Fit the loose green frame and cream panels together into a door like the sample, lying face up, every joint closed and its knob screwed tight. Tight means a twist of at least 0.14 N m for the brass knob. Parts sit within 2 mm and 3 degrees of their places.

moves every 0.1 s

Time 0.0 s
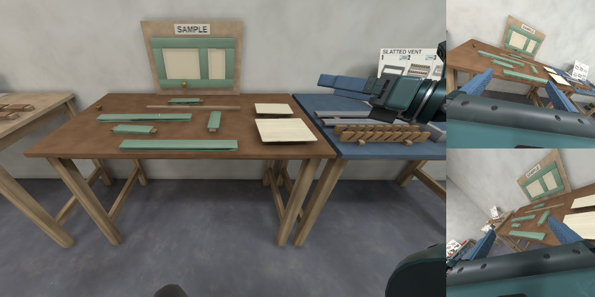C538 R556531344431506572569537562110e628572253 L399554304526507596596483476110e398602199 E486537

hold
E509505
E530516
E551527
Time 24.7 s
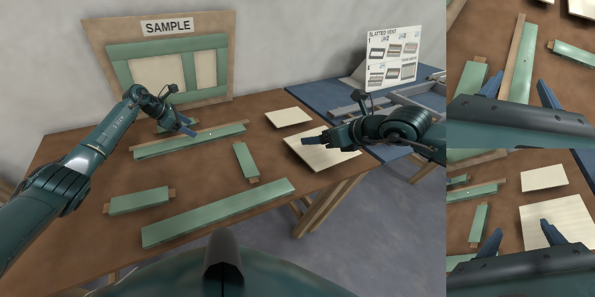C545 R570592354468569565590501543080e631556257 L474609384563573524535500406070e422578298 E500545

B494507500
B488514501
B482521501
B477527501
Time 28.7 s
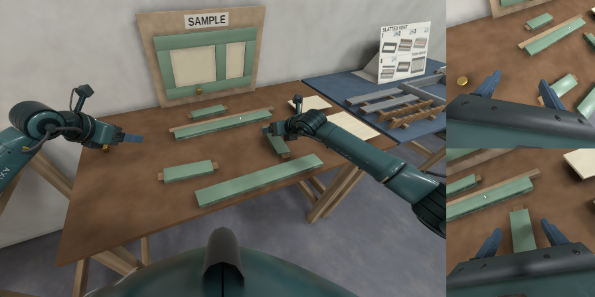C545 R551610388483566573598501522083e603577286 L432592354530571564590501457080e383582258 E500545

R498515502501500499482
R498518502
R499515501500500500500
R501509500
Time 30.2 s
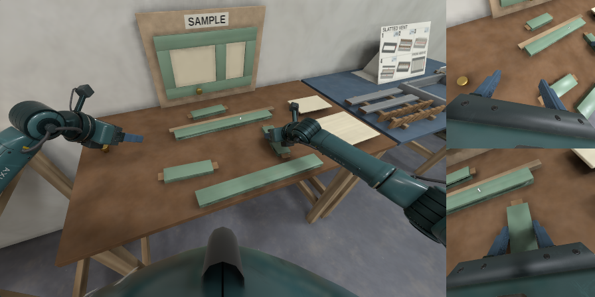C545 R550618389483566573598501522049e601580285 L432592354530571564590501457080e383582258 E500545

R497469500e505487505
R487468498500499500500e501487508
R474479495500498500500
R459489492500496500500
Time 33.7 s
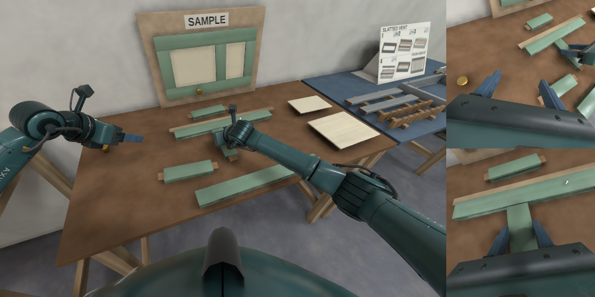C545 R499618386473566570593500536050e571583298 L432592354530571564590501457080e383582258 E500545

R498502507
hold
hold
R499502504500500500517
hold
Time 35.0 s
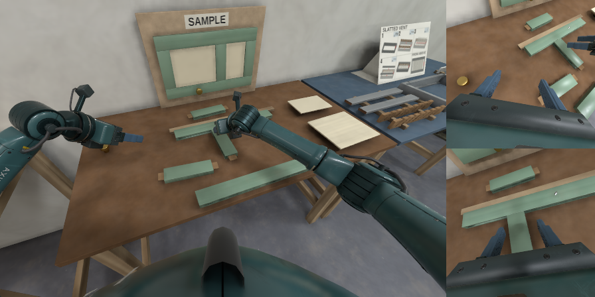C545 R504607386474568568595504532070e575579299 L432592354530571564590501457080e383582258 E500545

R543495493490511508500
R548498493490512509503
R549498493490512509505
R548497493491512510500
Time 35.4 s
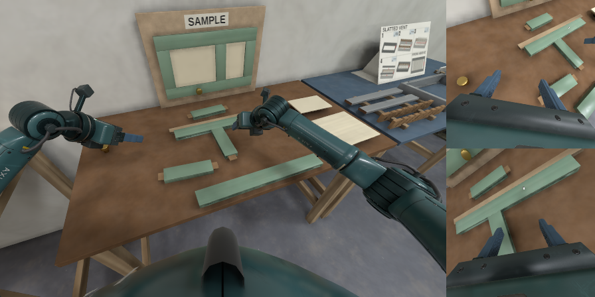C545 R523605384476575562597520514075e587579295 L432592354530571564590501457080e383582258 E500545

R547498493492512511500
R549497494492512512500
R549497494493512512505
R547496494494512512500
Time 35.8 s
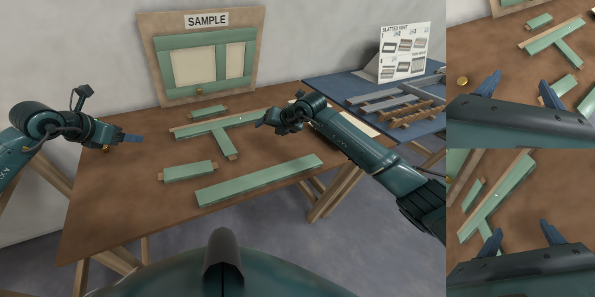C545 R544604381473577558593537494080e600579288 L432592354530571564590501457080e383582258 E500545

R547497494495512513500
R548497495496512513500
R548496495497512513504
R548495495498512513500
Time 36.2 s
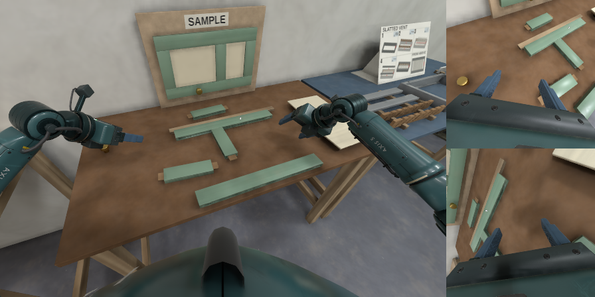C545 R564602378469575558581553476083e610578278 L432592354530571564590501457080e383582258 E500545

R547496495498511513503
R549496495499512514500
R548495496501512514500
R549495496502512513500
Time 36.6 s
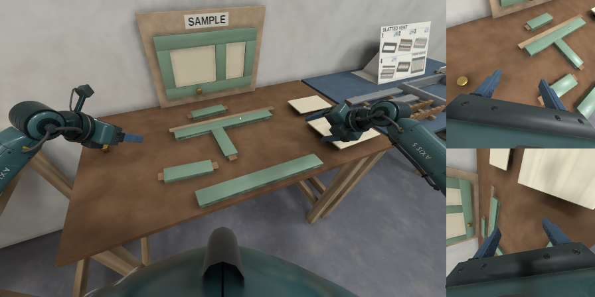C545 R585601376464569563563568463086e618576268 L432592354530571564590501457080e383582258 E500545

R548495496502512513505
R548495496503512513500
R549495496504512513500
R549495496505512512500
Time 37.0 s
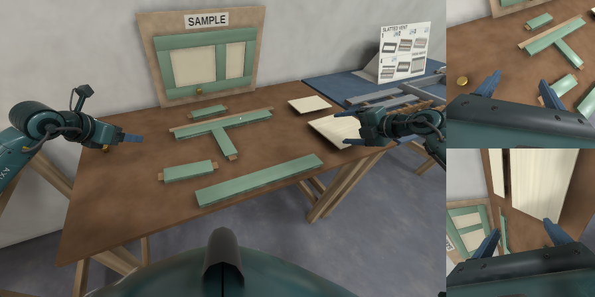C545 R606598374463558572541580457091e623575260 L432592354530571564590501457080e383582258 E500545

R548494496506512512504
R548495496507512511500
R544499497507511510500
R531510498505508507500
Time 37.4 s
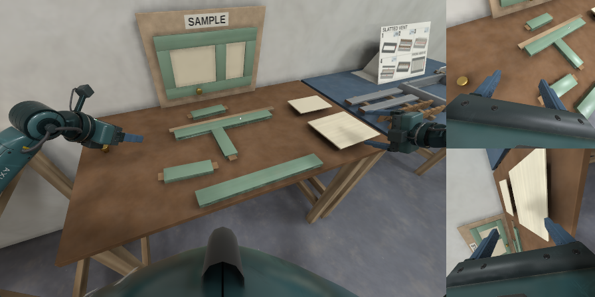C545 R626597373467545583520589459095e624576254 L432592354530571564590501457080e383582258 E500545

R517518499502504504500
R506514499501502501500
R501505500
hold
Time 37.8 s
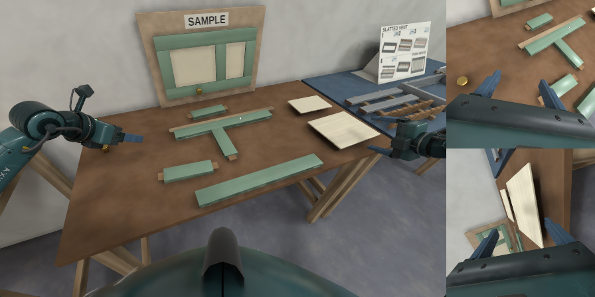C545 R630602372469542586515591461095e623579254 L432592354530571564590501457080e383582258 E500545

hold
hold
hold
R500506507500498501500
R500513514500496501500
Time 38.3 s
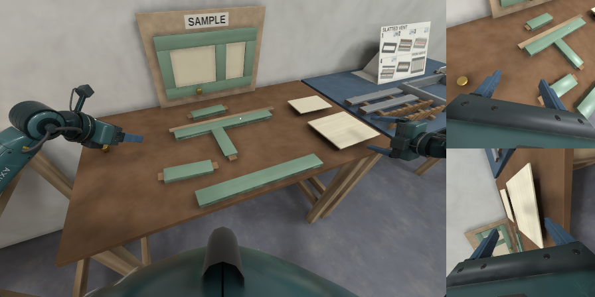C545 R630602374468542585515591461095e622580256 L432592354530571564590501457080e383582258 E500545

R497515516500496501500
R496512514
R494508514500499500500
R494505514
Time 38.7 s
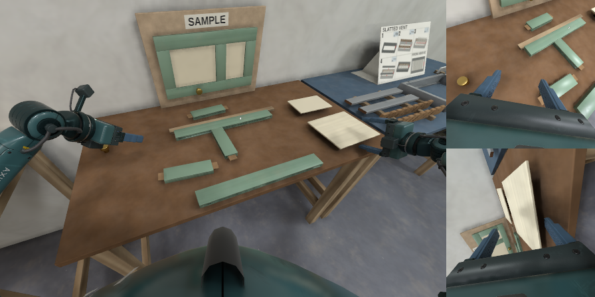C545 R629608380464541584516591462095e617581266 L432592354530571564590501457080e383582258 E500545

R494503514
R494501513
R496500508
hold
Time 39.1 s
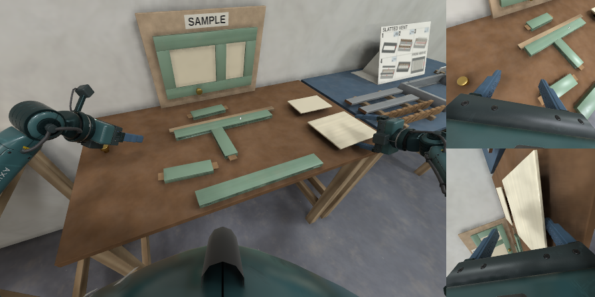C545 R626608385464541584516591462095e614580271 L432592354530571564590501457080e383582258 E500545

hold
R501500500500500500460
R500500500500500500460
R500500501500500500460
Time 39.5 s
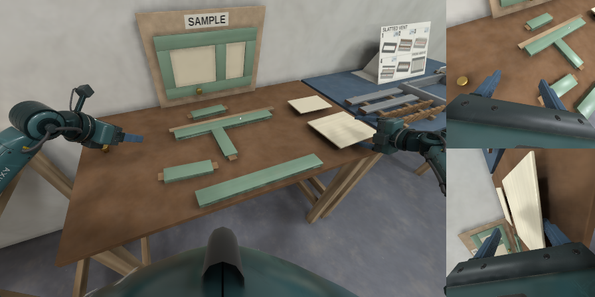C545 R626608385464541584516591462081e614580271 L432592354530571564590501457080e383582258 E500545

R500499500500500500460
R500499500500500500460
R500500500500500500460
R500500500500500500460
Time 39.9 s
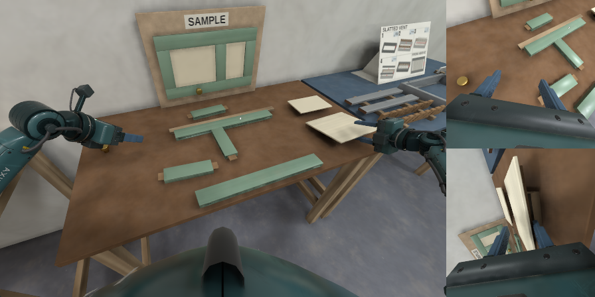C545 R626608385464541584516591462045e614580271 L432592354530571564590501457080e383582258 E500545

R499500500500500500460
R500500500500500500464
hold
hold
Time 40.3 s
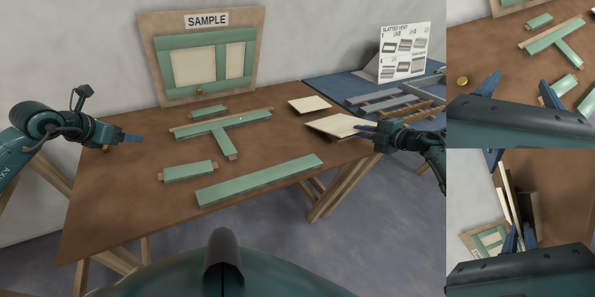C545 R626608385464541584516591462014e614580271 L432592354530571564590501457080e383582258 E500545

hold
hold
hold
hold
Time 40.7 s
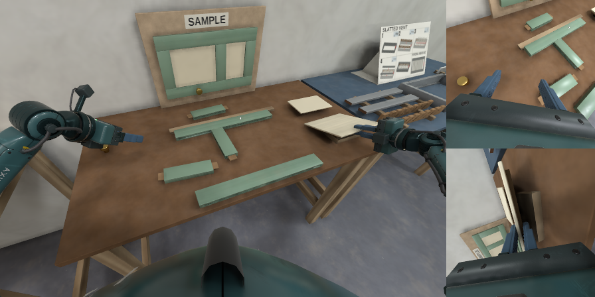C545 R626608386464540584515592463013e614581271 L432592354530571564590501457080e383582258 E500545

R500486499
R499471500
R496465499
R489464500
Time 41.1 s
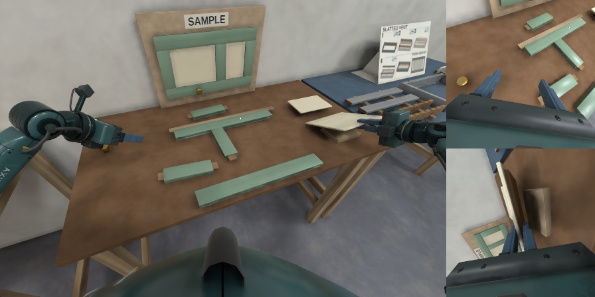C545 R625599385465543583516590461012e617577269 L432592354530571564590501457080e383582258 E500545

R475475499501501500500
R461486498500501500500e505504486
R451493497
R448495497500500501500
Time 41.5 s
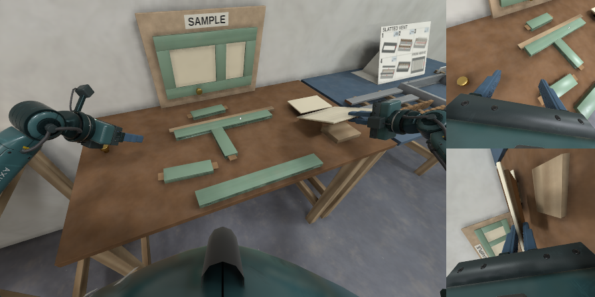C545 R611592384466544583517590460012e620577264 L432592354530571564590501457080e383582258 E500545

R447496496499500500500
R447497496499500500500
R446497496500501500500
R446498496499501500500
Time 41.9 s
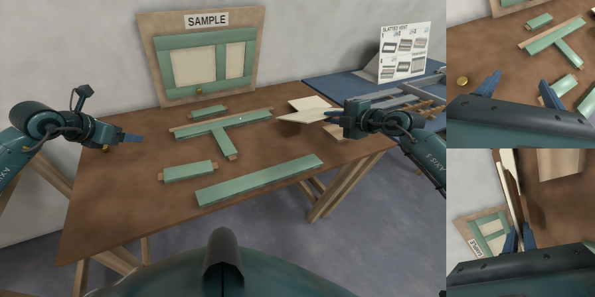C545 R588591383468546583517589458012e620578263 L432592354530571564590501457080e383582258 E500545

R446497496
R446497497
R445498496500500501500
R446497496
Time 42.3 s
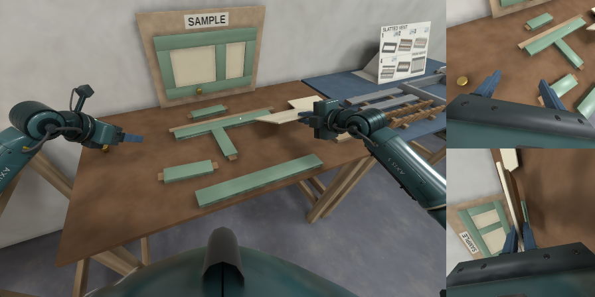C545 R565591381469547583516588456012e612585269 L432592354530571564590501457080e383582258 E500545

R447497496500500500500
R449499496499500500500
R459506497
R471512498500500500500
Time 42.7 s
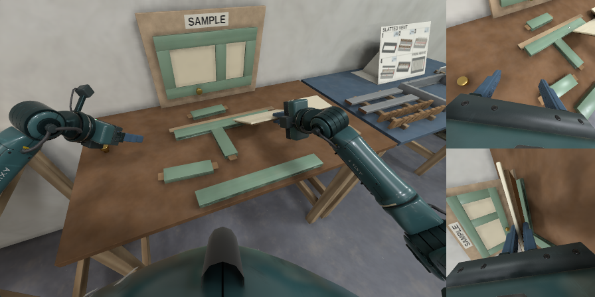C545 R545591380470549582516587454012e600592275 L432592354530571564590501457080e383582258 E500545

R487510498
R496503499
hold
hold
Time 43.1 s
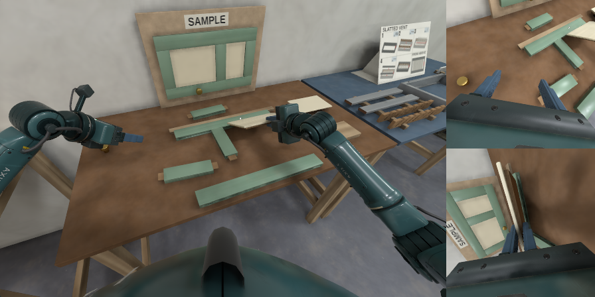C545 R541594379470549582516587454012e597594275 L432592354530571564590501457080e383582258 E500545

R500511499501500500500
R501522499501501499500e500506493
R501523498
R501516499500500500525
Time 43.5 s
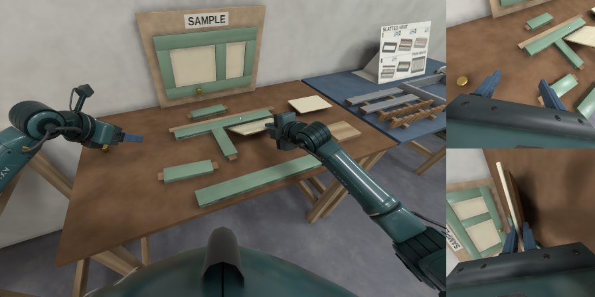C545 R541602379471549582517587454012e597595273 L432592354530571564590501457080e383582258 E500545

R501517496
R502522494500500500540
R502523495500500500533
R501521497500500500530
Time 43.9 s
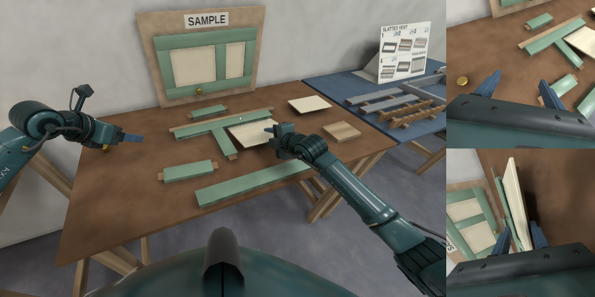C545 R542610377471549582517587454044e597598269 L432591354530571564590501457080e383582258 E500545

R500514499
R500505499
hold
R501501498
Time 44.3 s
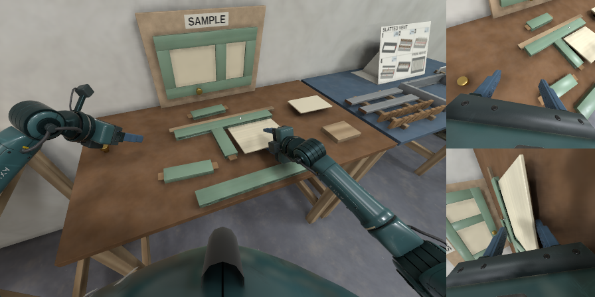C545 R542612377471549582517587454060e596599268 L432591354530571564590501457080e383582258 E500545

R503501493
R505500487e510499490
R507500483e512498487
R507498483e512498487
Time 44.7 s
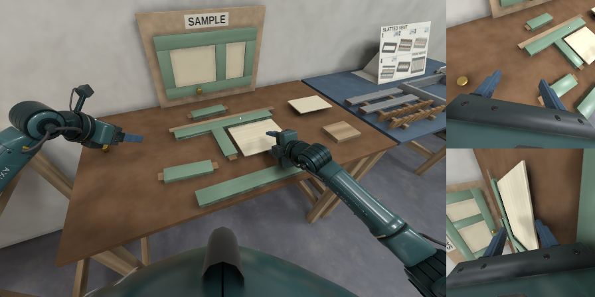C545 R544613372471549582516587454061e599599264 L432592354530571564590501457080e383582258 E500545

R505490485e511497491
R504480488e510494497
R503471492e509492502
R502468495e508491506
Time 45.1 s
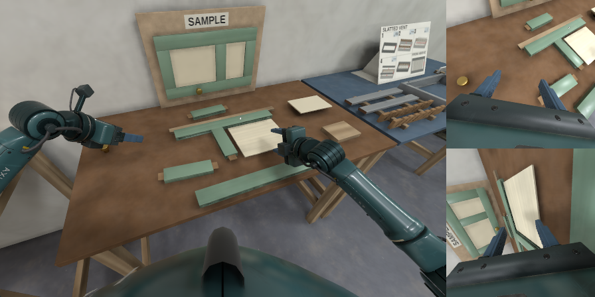C545 R546603367471549582517587454061e604597262 L432592354530571564590501457080e383582258 E500545

R501479497
hold
hold
hold
R492501498498493497500
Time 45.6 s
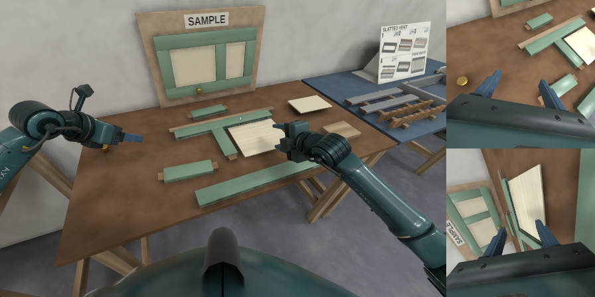C545 R546600366471549582517587454061e605595263 L432591354530571564590501457080e383582258 E500545

R483502496497486494503
R480502495496483493500
R480502494496482493500
R481502494497482493500
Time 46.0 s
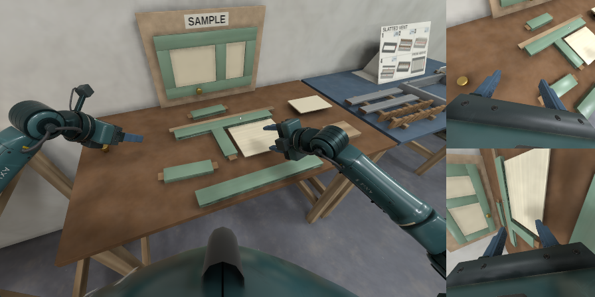C545 R538601364459557571536582456061e607590269 L432591354530571564590501457080e383582258 E500545

R481503494498483493504
R481502494498483493500
R481502494499483493500
R482502494500482492500
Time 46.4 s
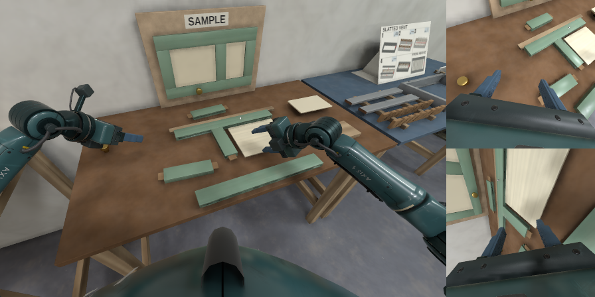C545 R530602362449563558555576465065e606586275 L432591354530571564590501457080e383582258 E500545

R482502494500482492503
R482501494501483493500
R481502494501483493500
R482502494502483493500
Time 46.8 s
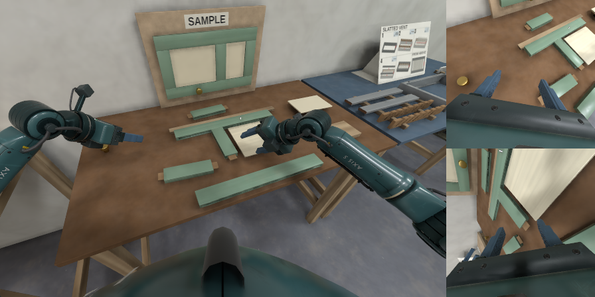C545 R522603359443569545570569483068e603583281 L432591354530571564590501457080e383582258 E500545

R482502495503483493500
R482502494503483493500
R482502494503482493503
R483502495504482493500
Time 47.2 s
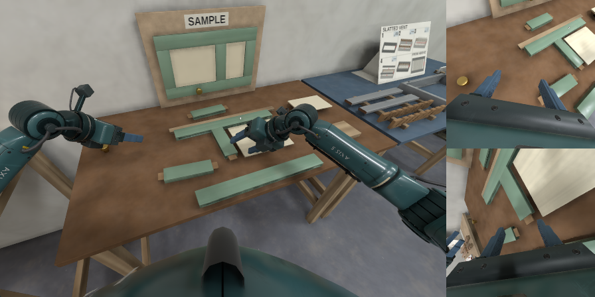C545 R514604357441574533579561505070e599581286 L432591354530571564590501457080e383582258 E500545

R482502495505483494500
R482501495506483495500
R482501495506483495500
R483501495506483495500
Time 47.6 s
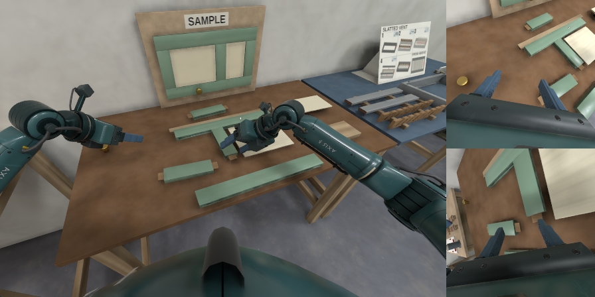C545 R507604355440577524580552530071e593580291 L432591354530571564590501457080e383582258 E500545

R483502495506483496504
R482501495507483496500
R483501495507483497500
R483501495507483498500
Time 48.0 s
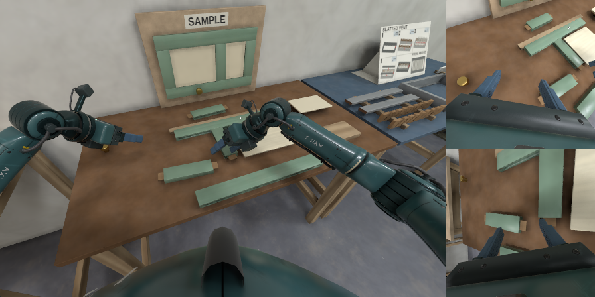C545 R499605352440578517572543555075e588578295 L432591354530571564590501457080e383582258 E500545

R483502495507483498500
R482501495508483498500
R481501496508483499503
R482501496508483500500
